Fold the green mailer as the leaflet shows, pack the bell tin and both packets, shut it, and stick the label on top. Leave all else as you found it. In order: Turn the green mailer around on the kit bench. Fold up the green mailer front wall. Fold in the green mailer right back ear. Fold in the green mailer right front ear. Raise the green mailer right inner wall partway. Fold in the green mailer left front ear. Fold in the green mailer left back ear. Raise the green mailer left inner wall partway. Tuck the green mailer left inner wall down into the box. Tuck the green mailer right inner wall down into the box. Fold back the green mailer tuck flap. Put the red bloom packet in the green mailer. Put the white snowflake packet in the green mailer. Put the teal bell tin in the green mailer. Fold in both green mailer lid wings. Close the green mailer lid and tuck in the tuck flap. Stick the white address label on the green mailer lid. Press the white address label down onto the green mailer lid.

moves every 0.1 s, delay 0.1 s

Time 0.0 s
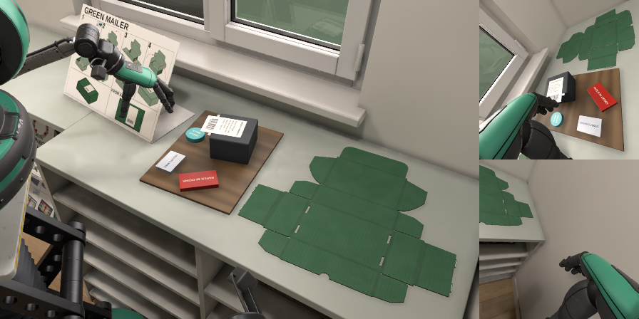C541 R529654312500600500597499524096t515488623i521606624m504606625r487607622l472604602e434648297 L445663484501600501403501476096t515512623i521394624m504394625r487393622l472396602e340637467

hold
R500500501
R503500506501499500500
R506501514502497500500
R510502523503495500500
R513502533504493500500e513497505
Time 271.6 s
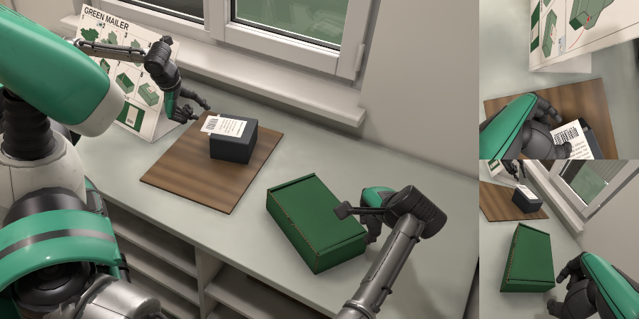C541 R564668393500600509502491600016t515525624i515569625m506543574r490540566l478539560e513627301 L476679505578560515562423484021t515479624i515428625m506457575r490460566l478461560e373626499

L510512497
L510507497
L506504498
hold
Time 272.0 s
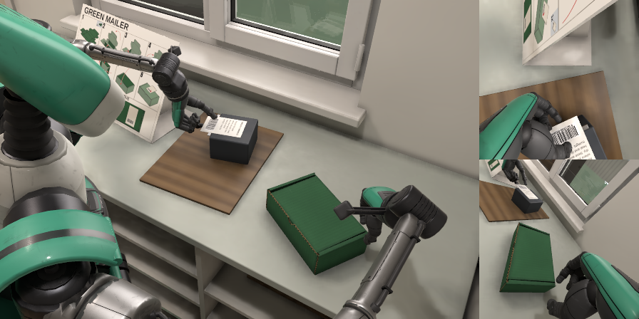C541 R564668394500600509502491600016t515525624i515569625m506543574r490540566l478539560e513627301 L481685504578560514562423483021t515479624i515428625m506457575r490460566l478461560e378626501

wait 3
L500499500
hold
L500499500
hold
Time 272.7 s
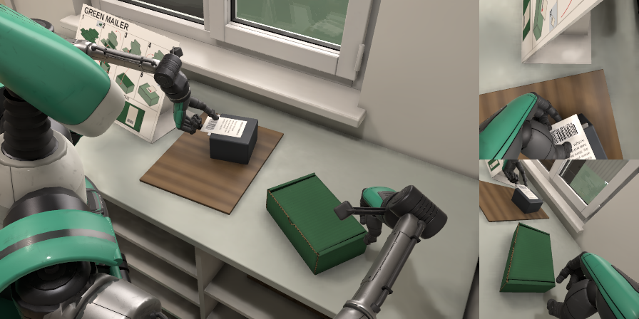C541 R564668393500600509502491600016t515525624i515569625m506543574r490540566l478539560e513627301 L481685504578560514562423483021t515479624i515428625m506457575r490460566l478461560e379626501

hold
Lt500495500i500504500
hold
Li500504500
Lt500496500i500504500
Lt500496500i500504500
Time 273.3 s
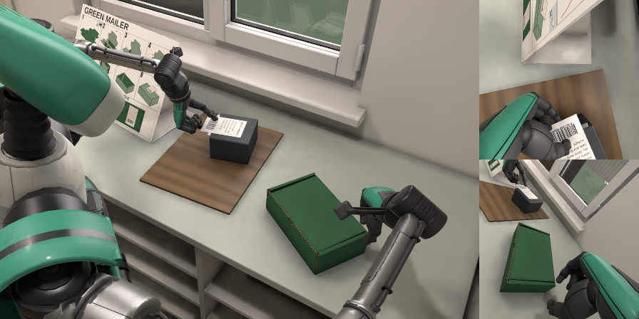C541 R564668394500600509502491600016t515525624i515569625m506543574r490540566l478539560e513627301 L482685504578560514562423483015t515474624i515432625m506457574r490460566l478461560e379626501

Lt500496500i500505500
Lt500496500i500505500
Lt500496500i500505500
Lt500496500i500505500
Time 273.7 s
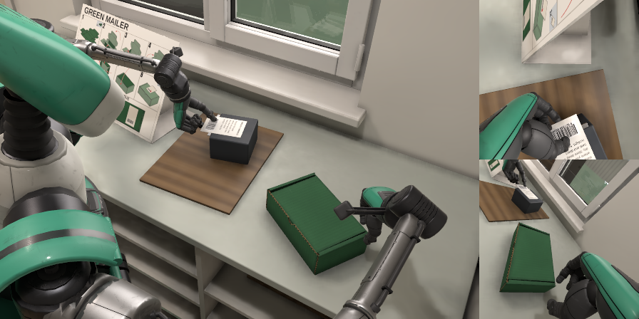C541 R564668393500600509502491600016t515525624i515569625m506543574r490540566l478539560e513627301 L482685504578560514562423483008t515470624i515436625m506457574r490460566l478461560e379626501

Lt500496500i501505500
Lt500496500i501505500
Lt500496500i501505500
Lt500496500i500505500
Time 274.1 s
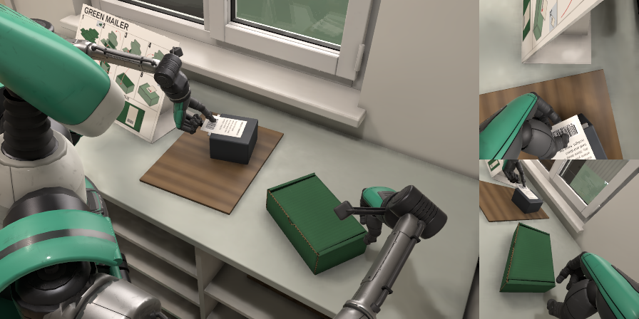C541 R564668393500600509502491600016t515525624i515569625m506543574r490540566l478539560e513627301 L482685504578560514562423483000t515464624i516443626m506457574r490460566l478461560e379626501

Lt500496500i500505500
Lt500496500i500504500
L500499500t500497499i501504499
Lt500493497i501507497m500500498r500499498l501500498
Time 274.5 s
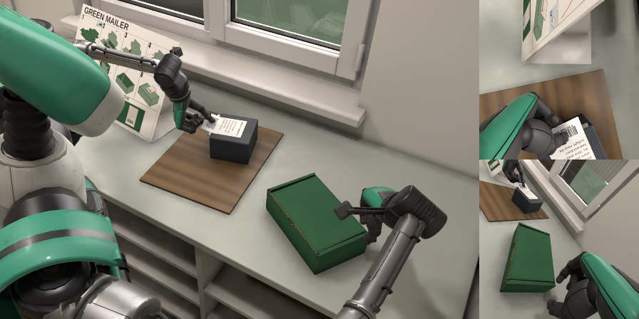C541 R564668393500600509502491600016t515525624i515569625m506543574r490540566l478539560e513627301 L481685504578560514562423483000t515462625i516447626m506457574r490460566l478461560e379626501

Lt501488495i502510495m500500497r500500497
Li501508496m500500497r500500497l501499497
Lt501488496i501508497m500500497r500500497l501500497
Lm500500497r500500497
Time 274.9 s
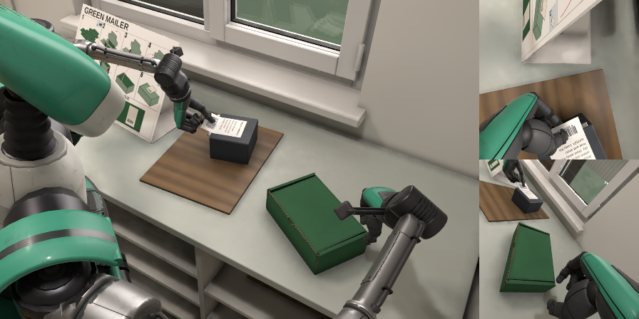C541 R564668393500600509502491600016t515525624i515569625m506543574r490540566l478539560e513627301 L482685503578560514562423483000t515461624i517449625m506457571r490460563l479461557e379626501

Lm500500497r500500497l500500498
L499500500m500500497r500500497l500500498
Lm500500497l500500498
Lm500500497r500499497l500499498
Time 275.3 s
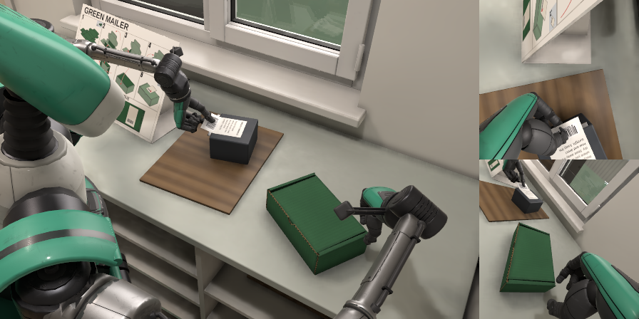C541 R564668393500600509502491600016t515525624i515569625m506543574r490540566l478539560e513627301 L482685503578560514562423483000t515461624i517449625m506457568r491460560l479461555e379626501

hold
Lm500500497l500499498
Lm500499498r499499498
hold
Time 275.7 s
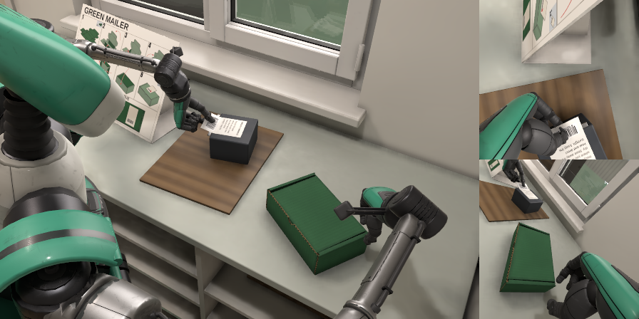C541 R564668393500600509502491600016t515525624i515569625m506543574r490540566l478539560e513627301 L482685503578560514562423483000t515461624i517449625m507457565r491459558l479460553e379626501

hold
Lm500499499r500498499l500499499
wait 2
L499498500
L499496500
L499492500
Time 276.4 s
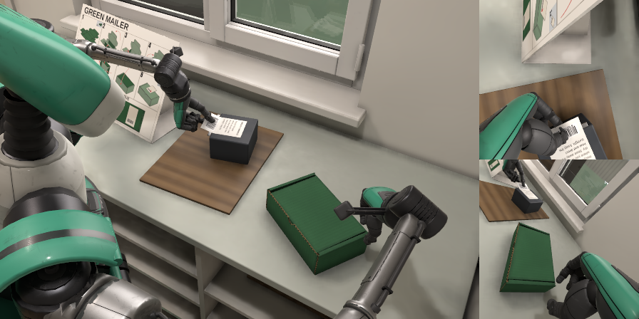C541 R564668393500600509502491600016t515525624i515569625m506543574r490540566l478539560e513627301 L482685503578560514562423483000t515461624i517449625m507455563r490457556l478459551e379626501

L499487500
L499480500
L500471499
L504459496500499500500
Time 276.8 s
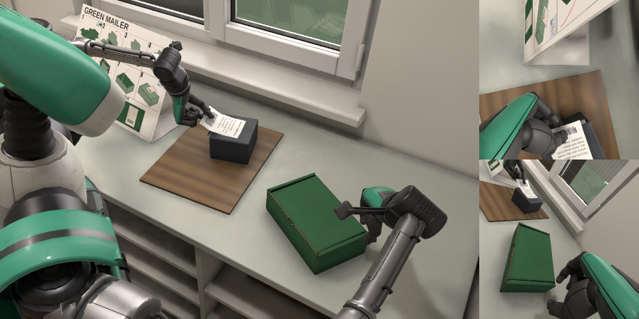C541 R564668394500600509502491600016t515525624i515569625m506543574r490540566l478539560e513627301 L481680503578561514562423483000t515460624i517449625m507455563r490457556l478459551e378626501

L509453489500497500500
L521467473500494500500
L532487458500490500500e553485510
L537499451500488500500e564482506
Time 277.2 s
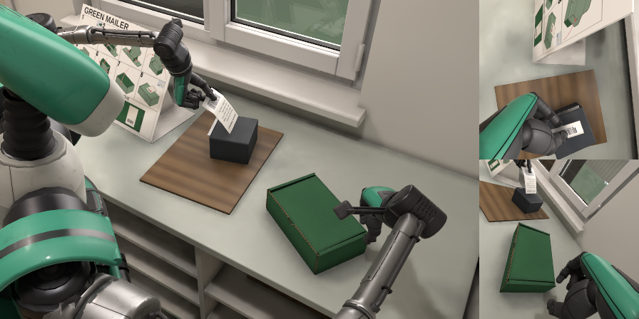C541 R564668393500600509502491600016t515525624i515569625m506543574r490540566l478539560e513627301 L487663496577561519563423488000t515460624i517449625m507455563r490457556l478459551e391621503

L537501451501488500500e568482499
L536502450500489500500
L536501450500489500500
L536502449500488499500
